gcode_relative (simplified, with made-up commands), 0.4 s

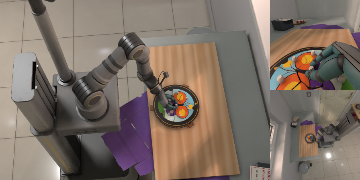R 447 31 804, 75 -9 -65, -11 -99 1, 5, tips 13 26 104, 13 50 106, 5 36 60. Base. Camera 247 -712 2503, 0 44 -90, 100 -7 -3

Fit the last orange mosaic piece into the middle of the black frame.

G91 G1 X0.5 Y-0.6 Z29.3 A0.0 B0.0 C0.0 S16.4
M100 (thumb) -0.2 -5.3 -0.1
M100 (index) -1.2 9.4 0.1
M100 (middle) 0.0 0.1 1.6
